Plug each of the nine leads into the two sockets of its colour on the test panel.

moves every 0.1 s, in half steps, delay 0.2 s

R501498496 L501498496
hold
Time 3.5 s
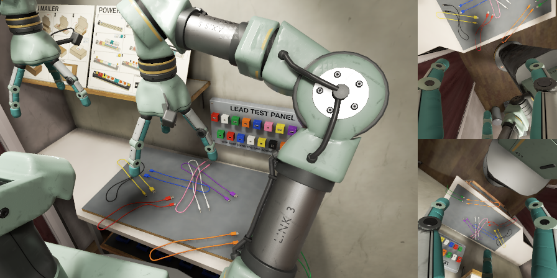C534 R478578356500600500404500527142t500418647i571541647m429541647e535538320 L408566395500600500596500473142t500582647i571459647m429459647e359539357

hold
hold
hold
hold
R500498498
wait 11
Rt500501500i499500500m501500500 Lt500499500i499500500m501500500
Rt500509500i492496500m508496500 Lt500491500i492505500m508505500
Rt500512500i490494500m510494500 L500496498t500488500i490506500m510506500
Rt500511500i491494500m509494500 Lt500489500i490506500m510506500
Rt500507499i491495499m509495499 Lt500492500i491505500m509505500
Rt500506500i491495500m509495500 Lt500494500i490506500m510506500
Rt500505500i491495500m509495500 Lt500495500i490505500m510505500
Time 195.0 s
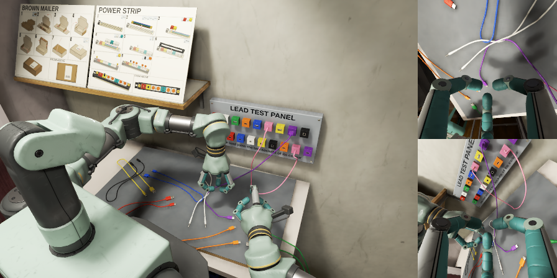C534 R528657399503511599500599489022t500481633i516510633m484510633e574642293 L499671422499600493520507598020t500518633i516491633m484491633e430609438

R582480476498504501500 L509498434505586497500
R547486484 L519498435503586497500
L526500434503586497500
R505496497 L527502438501586496500
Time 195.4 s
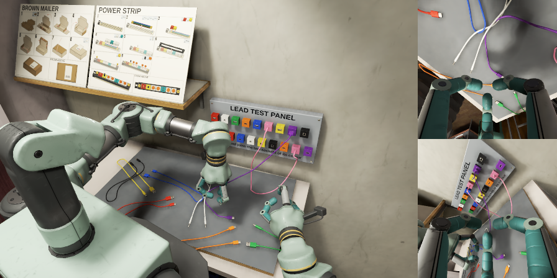C534 R546653394505512599499599488022t500481633i516510633m484510633e576632277 L499671412497600496562505578021t500519633i516491633m484491633e433606437

L527506445501586496500
L525516465501586496500
L521530482501584496500
L517546506501578496500
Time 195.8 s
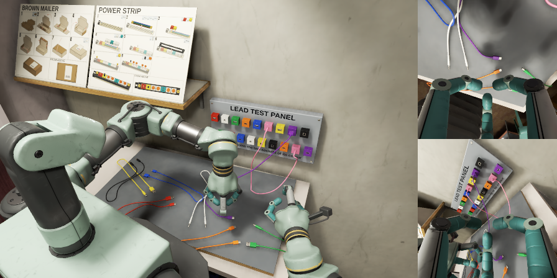C534 R548653394505512599499599488022t500481633i516510633m484510633e576630274 L503672403497600499591503541021t500519633i516491633m484491633e441603433

L515556522501570496500
L512552527501552496500
L509542525501534496500
L505526515
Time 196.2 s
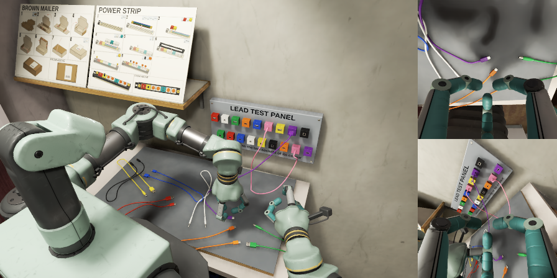C534 R548653394505512599499599488022t500481633i516510633m484510633e576630274 L506678403499600500600501504021t500519633i516491633m484491633e444605431

hold
hold
hold
hold
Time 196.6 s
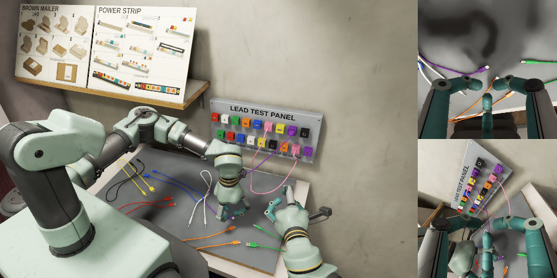C534 R548653394505512599499599488022t500481633i516510633m484510633e576630274 L508684406500600500599500490021t500519633i516491633m484491633e444608431

L501508504500502500500
L506522512498504500500
L512540519498506500500
L513550524498508500500
L510550519
L507542512
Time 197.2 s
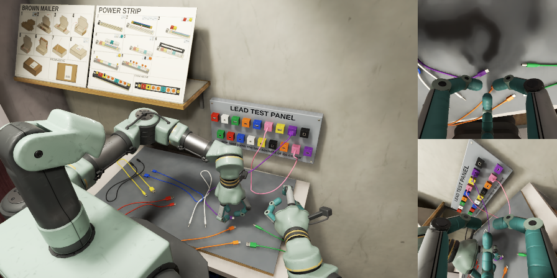C534 R548653394505512599499599488022t500481633i516510633m484510633e576630274 L509687408500600500599500488021t500519633i516491633m484491633e445610431

L503530505
L500518502
hold
hold
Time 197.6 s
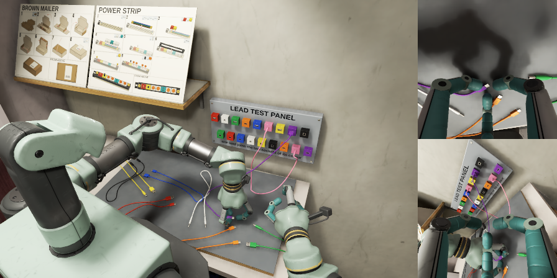C534 R548653394505512599499599488022t500481633i516510633m484510633e576630274 L511694410500600499599500485021t500519633i516491633m484491633e446615430

Lt500495500i496502500m504503500
hold
Lt500495500i496502500m504502500
Lt500496500i496502500m504502500
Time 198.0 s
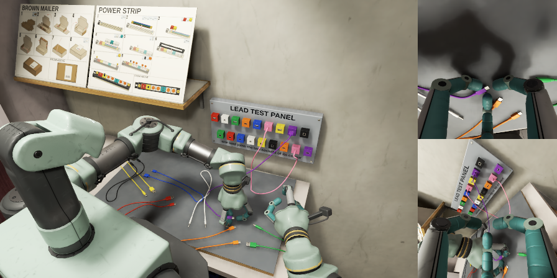C534 R548653394505512599499599488022t500481633i516510633m484510633e576630274 L511695410500600499599500485019t500517632i515491632m484491633e446616430

Lt500496500i500500501m501500500
Lt500501499i499501499m502501499
L496504499t500500498i496502497m504502497
Lt500499498
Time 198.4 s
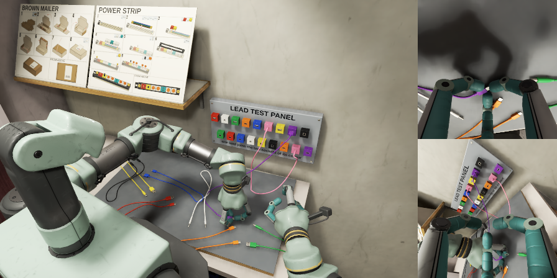C534 R548653394505512599499599488022t500481633i516510633m484510633e576630274 L511695410500600499599500485011t500511633i513493633m487493633e446616430

Li495502498m505502498
hold
hold
L498498500t500497499i494503497m506503497
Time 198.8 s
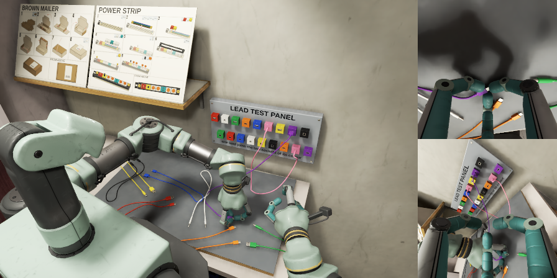C534 R548653394505512599499599488022t500481633i516510633m484510633e576630274 L511695410500600499599500485010t500512631i512493631m488494631e446616430

L498494500t500496498i493504496m507503496
L498482500500498500500
L496470499500494500500i493503496m508503495
L494454499500478500500
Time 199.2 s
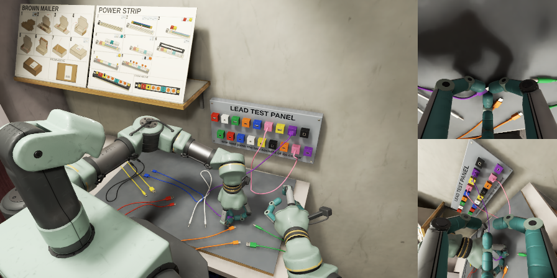C534 R548653394505512599499599488022t500481633i516510633m484510633e576630274 L511695410500600499599500485008t500511631i512494631m489494631e446616430

L492446500500460502500
L492442500499438504500
L491444502499422504500
L487450505499412506500
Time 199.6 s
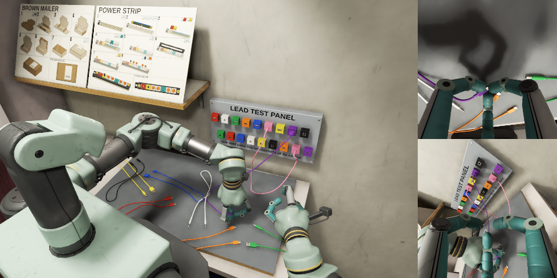C534 R548653394505512599499599488022t500481633i516510633m484510633e576630274 L511690410500600499600500494008t500510631i511495631m489495631e445612431

L482454508499408506500
L473458512499406506500
L470460514499406506500i492502496e470502516
R485500503e503498513 L467462517497404503500
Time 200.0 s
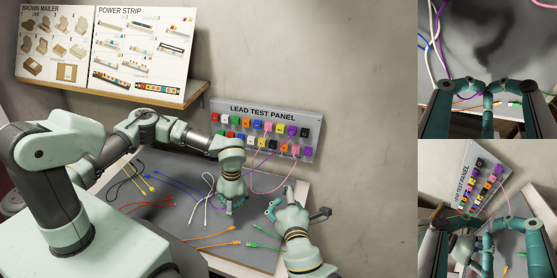C534 R548653394505512599499599488022t500481633i516510633m484510633e576630274 L510683411498600498595502532008t500510631i511495631m489495631e444609431

R472504506500498498500 L469466519497404503500
R446510512 L474474525495406503500
R424516517502496499500 L480484532495408503500m508502495
R405522521502496500500 L488492542495412503500
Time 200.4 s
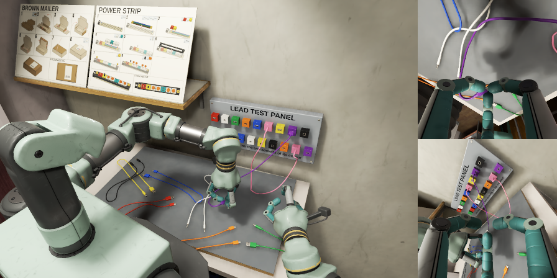C534 R546653394505512599499599488022t500481633i516510633m484510633e576630276 L505676414497600495561505579008t500510631i511494631m489495632e439609434

R394526523502496500500 L493496548495420503500
R388528523502496500500 L495498546498440501500
R386528523502496500500 L495496538498460500500
R386528523502496500500 L497496524500478500500
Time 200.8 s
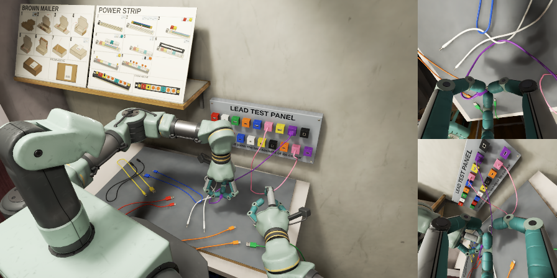C534 R536656397503511599500599489022t500481633i516510633m484510633e575637285 L503674418499600492522508597008t500510631i511494631m489495632e434611436

R388528523502496499500e458576591
R390526524502496499500e455572588 Li492501496
R399524522502496499500e451564581
R416518518502496500500
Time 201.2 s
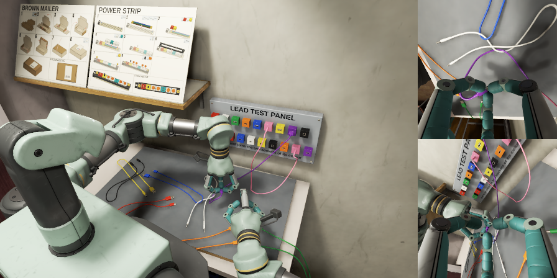C534 R518661401501510599500599490022t500481633i516510633m484510633e570650299 L502674424500600491499509600008t500510631i511494631m489495632e432612437

R440514513 Lt500498499
R464508506
hold
Lm509502494
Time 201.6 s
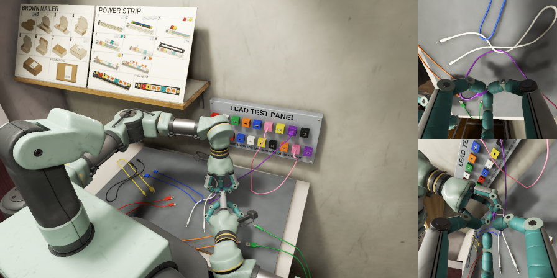C534 R502665404499509600500600491022t500481633i516510633m484510633e562659310 L502674425500600491498509600008t500510631i511494631m489495632e432612437

hold
hold
hold
R500496510495500503500
R501496523488500507500
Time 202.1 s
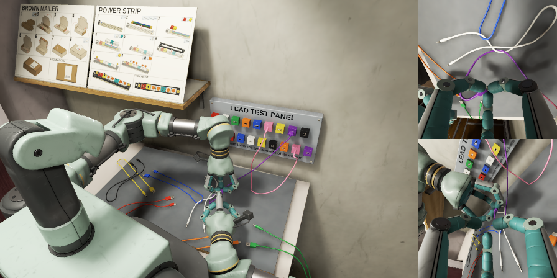C534 R500666405499509600500600491022t500481633i516510633m484510633e561661311 L502674425500600491498509600008t500510631i511494631m489495632e432612437

R505494540478500515500
R506494553471502520500
R507498557468502521500
R505504557471502518500i501500500
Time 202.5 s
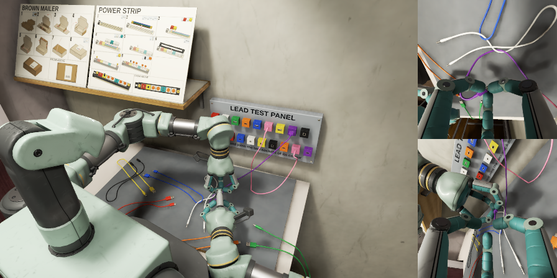C534 R500666408498514599497599486022t500481633i516510633m484510633e561659314 L502674424500600491498509600008t500510631i511494631m489495632e432612437

R503518548478502513500
R503530540
R501532531 Lm510501494
R500528525
